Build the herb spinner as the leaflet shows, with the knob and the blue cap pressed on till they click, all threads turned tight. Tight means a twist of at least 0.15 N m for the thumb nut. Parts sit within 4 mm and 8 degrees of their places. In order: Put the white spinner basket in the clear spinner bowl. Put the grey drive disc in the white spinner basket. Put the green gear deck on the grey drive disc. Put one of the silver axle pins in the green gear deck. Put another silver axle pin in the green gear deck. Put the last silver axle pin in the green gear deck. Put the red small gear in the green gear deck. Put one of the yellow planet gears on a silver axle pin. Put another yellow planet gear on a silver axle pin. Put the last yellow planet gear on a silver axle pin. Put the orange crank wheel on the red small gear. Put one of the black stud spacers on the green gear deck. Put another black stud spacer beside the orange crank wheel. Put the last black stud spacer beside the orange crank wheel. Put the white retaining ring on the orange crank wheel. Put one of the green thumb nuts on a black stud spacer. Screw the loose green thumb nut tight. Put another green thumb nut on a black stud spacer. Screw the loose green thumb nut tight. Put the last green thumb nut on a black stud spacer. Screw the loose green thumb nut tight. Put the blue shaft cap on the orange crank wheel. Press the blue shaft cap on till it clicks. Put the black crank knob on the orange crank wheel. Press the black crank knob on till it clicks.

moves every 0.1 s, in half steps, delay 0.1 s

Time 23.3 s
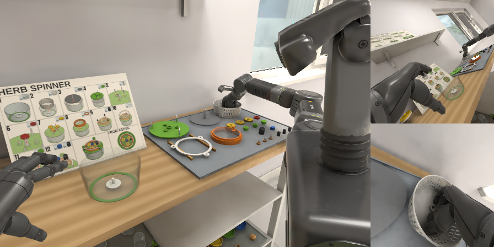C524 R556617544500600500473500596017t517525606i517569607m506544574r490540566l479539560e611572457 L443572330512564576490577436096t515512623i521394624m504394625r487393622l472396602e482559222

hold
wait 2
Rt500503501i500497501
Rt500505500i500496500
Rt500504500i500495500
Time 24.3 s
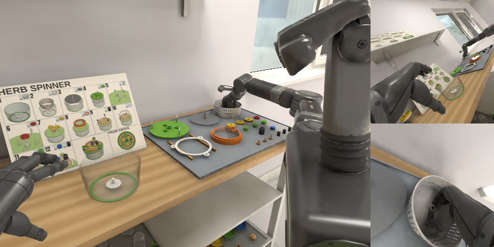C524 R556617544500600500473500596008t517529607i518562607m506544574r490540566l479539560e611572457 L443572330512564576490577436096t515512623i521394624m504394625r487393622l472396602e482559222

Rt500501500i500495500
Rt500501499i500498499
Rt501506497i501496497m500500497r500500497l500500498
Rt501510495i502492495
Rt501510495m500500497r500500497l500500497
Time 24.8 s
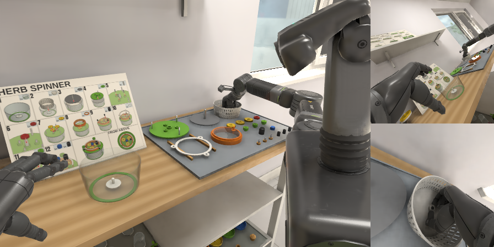C524 R556617544500600500473500596006t517531606i518559607m506544574r490540565l479539559e611572457 L443572330512564576490577436096t515512623i521394624m504394625r487393622l472396602e482559222

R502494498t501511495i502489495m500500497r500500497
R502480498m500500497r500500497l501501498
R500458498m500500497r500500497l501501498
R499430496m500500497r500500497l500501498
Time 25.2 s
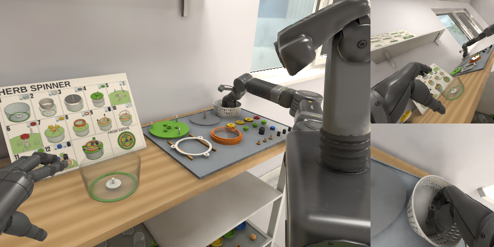C524 R556615544500600500473500596005t518532606i519560608m506544569r490540561l479540556e611572457 L443572330512564576490576436096t515512623i521394624m504394625r487393622l472396602e482559222

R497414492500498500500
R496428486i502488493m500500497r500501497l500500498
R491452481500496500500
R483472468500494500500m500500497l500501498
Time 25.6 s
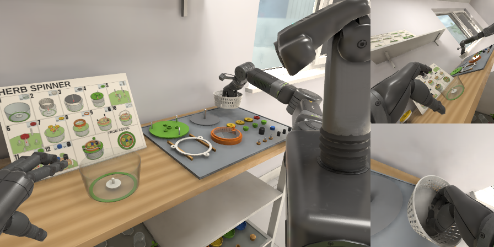C524 R556601542500600500472500596005t518532606i520560608m507544565r491541558l479541553e609571458 L442572330512564576490577436096t515512623i521394624m504394625r487393622l472396602e482559221

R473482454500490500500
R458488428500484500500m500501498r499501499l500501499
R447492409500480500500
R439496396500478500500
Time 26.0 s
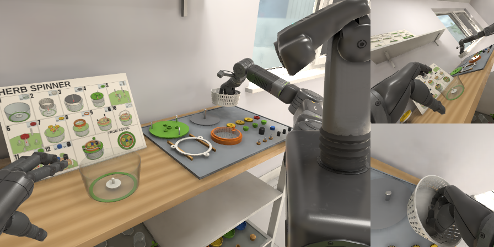C524 R549598532500600500464500593005t518532606i520560608m507544563r490542556l478542552e613571456 L442572330512564576490576436096t515512623i521394624m504394625r487393622l472396602e482559222

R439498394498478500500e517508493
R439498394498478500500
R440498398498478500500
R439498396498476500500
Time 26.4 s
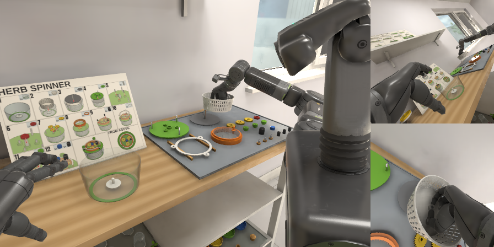C524 R536598511500600501450500587005t518532606i520560608m506545562r490542556l478542551e616572455 L442572330512564576490576436096t515512623i521394624m504394625r487393622l472396602e482559222

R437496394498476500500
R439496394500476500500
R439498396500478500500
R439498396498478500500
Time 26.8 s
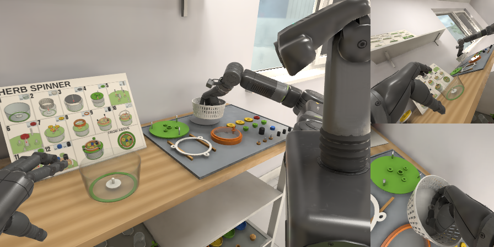C524 R525598493500600500438500579005t518532606i520560608m506545562r490542556l478542551e614572456 L442572330512564576490577436096t515512623i521394624m504394625r487393622l472396602e482559222

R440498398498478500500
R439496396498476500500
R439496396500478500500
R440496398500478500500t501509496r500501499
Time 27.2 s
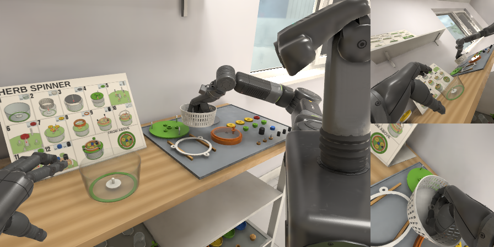C524 R511598470500600500425500566005t518532606i520560608m506545562r490542556l478542551e604570460 L442572330512564576490577436096t515512623i521394624m504394625r487393622l472396602e482559222

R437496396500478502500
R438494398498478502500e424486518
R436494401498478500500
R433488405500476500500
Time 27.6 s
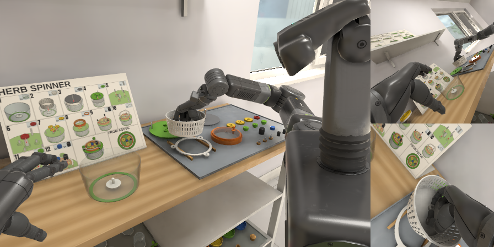C524 R498597450500600500416500554005t518532607i520560608m506545562r490543556l478542551e589568463 L442572330512564576490577436096t515512623i521394624m504394625r487393622l472396602e482559222

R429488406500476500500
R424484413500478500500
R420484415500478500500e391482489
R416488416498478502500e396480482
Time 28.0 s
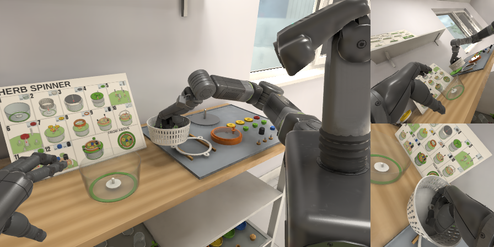C524 R483595432501600500408501540005t518532607i520560608m506545562r490543556l478542551e568565463 L442572330512564576490577436096t515512623i521394624m504394625r487393622l472396602e482559221

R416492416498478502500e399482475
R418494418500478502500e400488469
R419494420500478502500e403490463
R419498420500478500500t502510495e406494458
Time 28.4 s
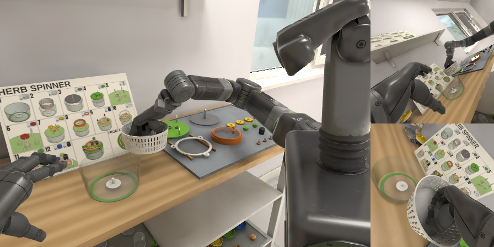C524 R466594415500600500403500525005t518532607i520560608m506545562r490543556l478542551e547562457 L442572330512564576490577436096t515512623i521394624m504394625r487393622l472396602e482559221

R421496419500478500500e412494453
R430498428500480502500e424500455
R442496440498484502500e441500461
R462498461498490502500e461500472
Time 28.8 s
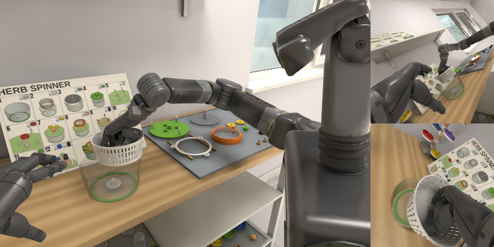C524 R451594401501600500401501512005t519532607i520560608m506545562r490543556l478542551e534561450 L442572330512564576490577437096t515512623i521394624m504394625r487393622l472396602e482559221

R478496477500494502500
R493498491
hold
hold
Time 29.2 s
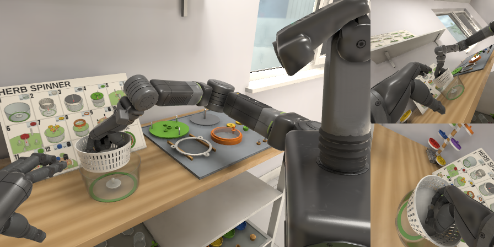C524 R445594395500600500400500507005t519532607i520560608m506545562r490543556l478542551e528561445 L442572330512564576490577437096t515512623i521394624m504394625r487393622l472396602e482559221

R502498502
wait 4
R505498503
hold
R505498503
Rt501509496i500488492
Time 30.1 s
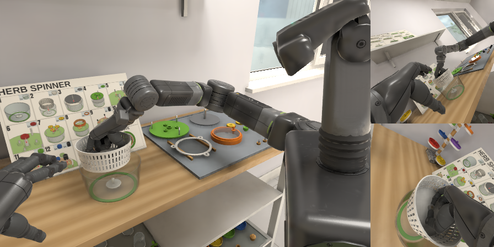C524 R445594395500600500400500507005t519532607i520560608m506545562r490543556l478542551e528561446 L442572330512564576490577437096t515512623i521394624m504394625r487393622l472396602e482559221

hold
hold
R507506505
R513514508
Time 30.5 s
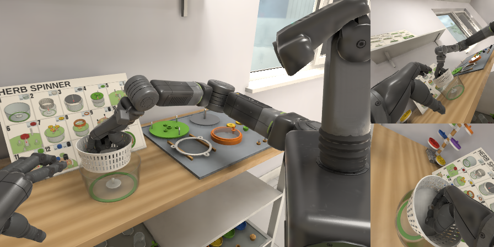C524 R445594396500600500400500507005t520532607i518560608m506545562r490543556l478542551e529561446 L442572330512564576490577437096t515512623i521394624m504394625r487393622l472396602e482559221

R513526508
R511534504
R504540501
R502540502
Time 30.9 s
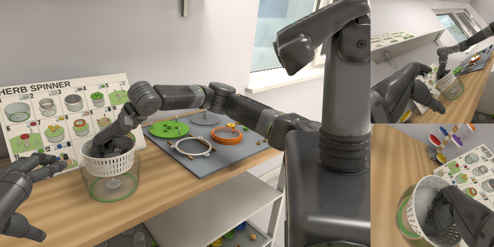C524 R447599397500600500400500507005t520532607i518560608m506545562r490543556l478542551e530564447 L442572330512564576490577437096t515512623i521394624m504394625r487393622l472396602e482559221

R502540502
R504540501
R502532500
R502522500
